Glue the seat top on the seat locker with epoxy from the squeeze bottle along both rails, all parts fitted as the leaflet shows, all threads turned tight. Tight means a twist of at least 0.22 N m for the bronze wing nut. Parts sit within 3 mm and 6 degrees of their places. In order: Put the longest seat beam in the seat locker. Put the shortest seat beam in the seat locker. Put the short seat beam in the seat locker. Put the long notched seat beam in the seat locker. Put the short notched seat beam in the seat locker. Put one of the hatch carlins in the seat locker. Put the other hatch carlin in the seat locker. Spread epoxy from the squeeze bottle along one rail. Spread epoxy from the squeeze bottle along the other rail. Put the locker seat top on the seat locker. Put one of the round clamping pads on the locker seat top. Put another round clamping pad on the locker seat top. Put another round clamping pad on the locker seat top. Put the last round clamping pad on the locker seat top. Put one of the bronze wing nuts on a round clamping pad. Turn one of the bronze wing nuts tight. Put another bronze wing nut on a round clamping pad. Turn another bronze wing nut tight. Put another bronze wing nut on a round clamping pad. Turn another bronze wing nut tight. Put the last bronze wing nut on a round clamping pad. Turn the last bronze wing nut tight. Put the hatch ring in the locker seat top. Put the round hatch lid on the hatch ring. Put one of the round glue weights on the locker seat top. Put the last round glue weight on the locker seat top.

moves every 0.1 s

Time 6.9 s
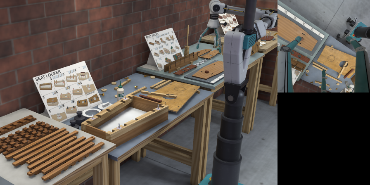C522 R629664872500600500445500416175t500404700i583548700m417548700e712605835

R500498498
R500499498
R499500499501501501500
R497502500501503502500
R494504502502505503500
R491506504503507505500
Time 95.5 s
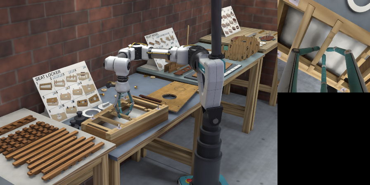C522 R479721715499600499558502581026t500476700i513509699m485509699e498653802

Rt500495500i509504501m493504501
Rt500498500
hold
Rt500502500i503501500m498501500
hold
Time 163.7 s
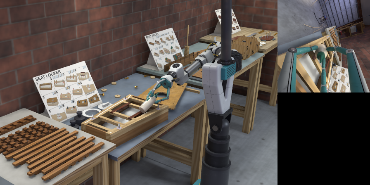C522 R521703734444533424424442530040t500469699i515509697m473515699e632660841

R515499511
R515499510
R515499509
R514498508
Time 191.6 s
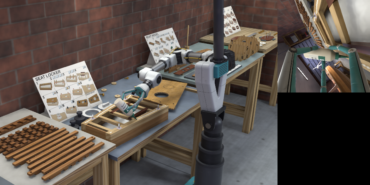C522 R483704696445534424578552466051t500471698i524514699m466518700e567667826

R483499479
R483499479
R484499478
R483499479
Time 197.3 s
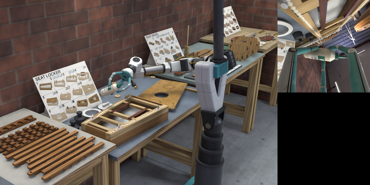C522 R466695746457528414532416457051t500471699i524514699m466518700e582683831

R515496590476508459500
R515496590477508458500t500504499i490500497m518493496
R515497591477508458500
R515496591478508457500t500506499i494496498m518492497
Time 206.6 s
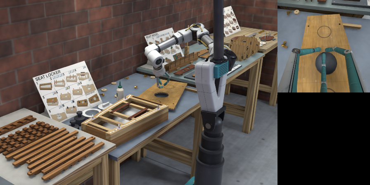C522 R544722836522580556563532429023t500479698i514508698m486508698e597629841

R507506499507495493500m490506503
hold
Ri501501500
hold
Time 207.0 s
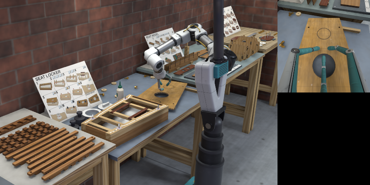C522 R545723837524577560566533432034t500477699i520511700m480512700e594630840

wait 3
R500499499
hold
hold
R500503499
R501508500
R501514501
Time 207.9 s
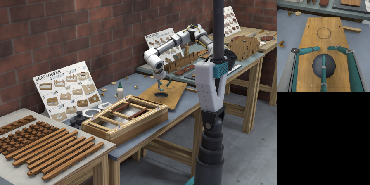C522 R545724837524577560566532432034t500477699i520512700m480512700e593631840

R502518501
R502519502501500499500
R502519502
R502517503503500499500
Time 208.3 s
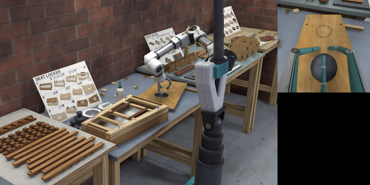C522 R545730838525576560566532432034t500477699i520512700m480512700e592634840

R502514503504500499500
R503512503506500498500
R502509504508500497500
R503506505508500496500
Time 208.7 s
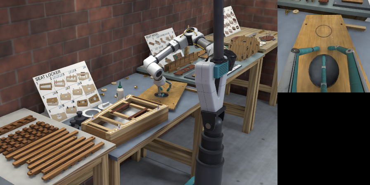C522 R546734840526572565566535434034t500477699i520512700m480512700e589637840

R503504506508500497500
R503502506507499497500
R504500506506500498500
R503500506
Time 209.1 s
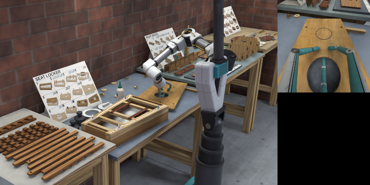C522 R547735842528566570568538437034t500477699i520512700m480512700e585638838

R503499504503500499500
R502499502
hold
hold
hold
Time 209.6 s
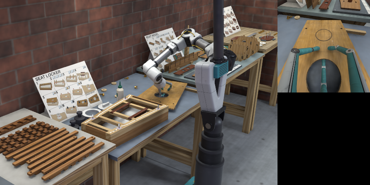C522 R548735844529565571568538438034t500477699i520512700m480512700e585638838

Rt500505500i495497500m504498500
Rt500509500
Rt500504500i495497500m504498500
Rt500505500i494498499m504498500
Rm504497500
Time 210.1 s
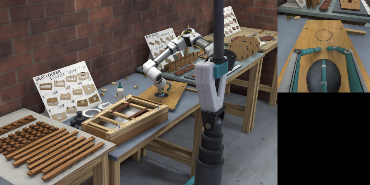C522 R548735844529564571568539438023t500483700i516508700m484509700e585638838

Rt500503499m503498499
Ri495498498m504498498
Rt500504499i494498499m505497498
hold
Ri495499499
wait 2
R500498499498500501500
R500495500495500502500
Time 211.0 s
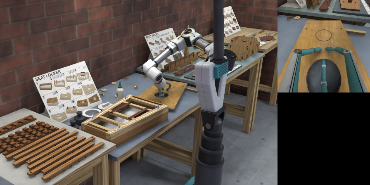C522 R548734844528565571568538438020t500484699i513506699m484509700e585638838

R501490500493500503500e520490507
R501485500491500503500e525486508
R501478499493500503500
R500473499
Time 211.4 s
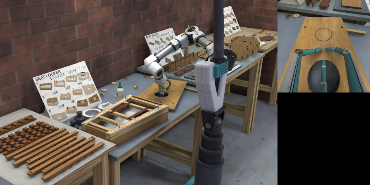C522 R548731844526571565567535435019t500487699i510505698m480511701e591635840

R500473498
R500478498
hold
hold
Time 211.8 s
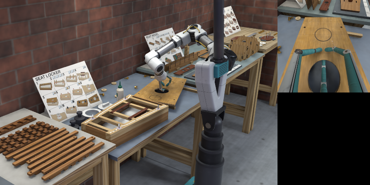C522 R548726844526572565567535434019t500487699i510505698m480511701e594631840

hold
hold
R500494498
R500491498
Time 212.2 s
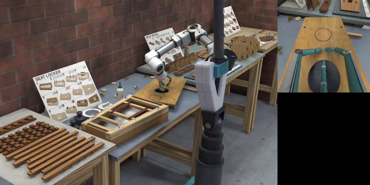C522 R548725844526571565567535434019t500487699i510505698m480511701e594631840

R500487498499500500500
R500486498
R500488498
hold
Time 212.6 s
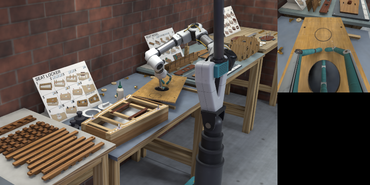C522 R548722844526572565567535434019t500487699i510505698m480511701e595629840

hold
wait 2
R500496498
R500495498499498500500
R500492498499496500500
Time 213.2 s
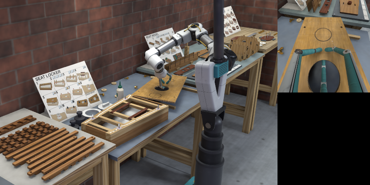C522 R548721844526572565567534435019t500487699i510505698m480511701e595629840

R500490498499493500500
R500486498499490501500
R499484499500487501500
R499480499500485500500
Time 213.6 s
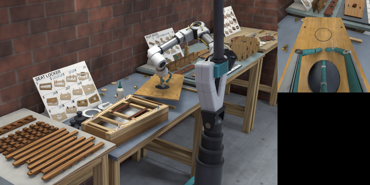C522 R547718844519572567574535442019t500487699i510505698m480511701e598627841

R499478498500482500500
R499474498499480500500
R499472498499477500500
R499469498499475500500e544483502
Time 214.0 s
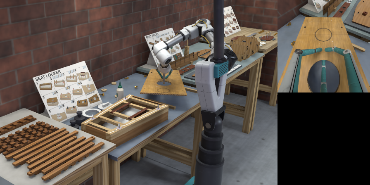C522 R546711844504572569585534459019t500487699i510505698m480511701e606622842

R499467498500472500500
R498465497500470500500
R498464495500468500500
R495464491500467500500
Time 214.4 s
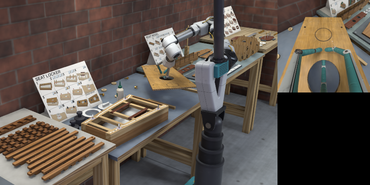C522 R544701844482572567593534488019t500487699i510505698m480511701e622618842

R491466483500465500500e562505498
R480474464500464500500e537501497
R469484444500463500500e510495497
R460492427500462500500e487491498
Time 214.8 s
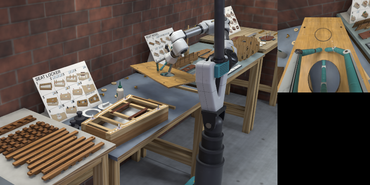C522 R536695833459572556591534523019t500487699i510505698m480512701e635618842

R456496418499460500500e476489497
R455497414499460500500e471490497
R455497413499459500500e468492496
R456498413499459500500e465493494
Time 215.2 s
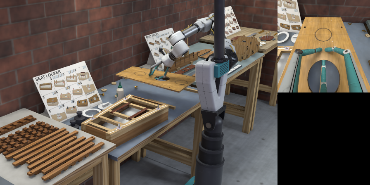C522 R521694806440572534574534559019t500487699i510505698m480511701e624613841

R455498414499460500500e462494494
R456497415499460500500e461495493
R457497415499461500500e458496492
R458498418499461500500e457499490
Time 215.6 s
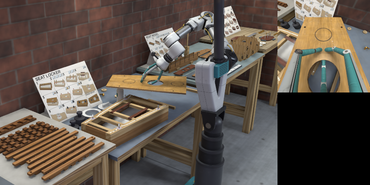C522 R507694778431572507544533584019t500487699i510505698m480511701e610610838

R459497420499462500500e456500489
R461498423499463500500e456502488
R463497426499465500500e455506487
R465500430499467501500e454511486
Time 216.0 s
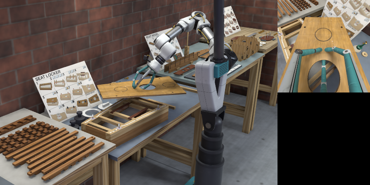C522 R495695753434573481509533594019t500487699i510505698m480511701e595609833

R466502433499469501500e453516486
R468507438499471501500e454524488
R470511442499473500500e454531488
R473514448499475500500
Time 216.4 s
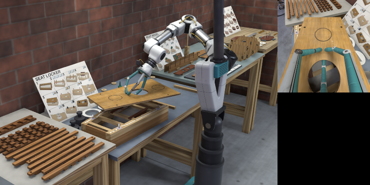C522 R486697733443572461480534592019t500487699i510505698m480511701e580614828

R476514453499478500500
R480512458499480501500
R483510463499483501500
R487509469500486500500
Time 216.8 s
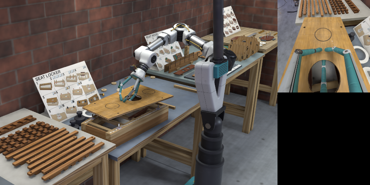C522 R480702720452572449461535585019t500487699i510505698m480511701e568627825

R489507475500489500500
R492505482500492500500
R495502487500494500500
hold
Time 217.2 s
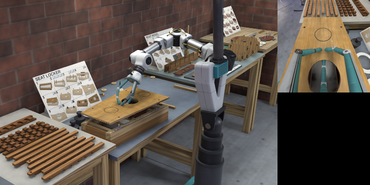C522 R477704714457571445454535581019t500487699i510505698m480511701e563634823

R499499496
R501499497501500500500
R501498498
hold
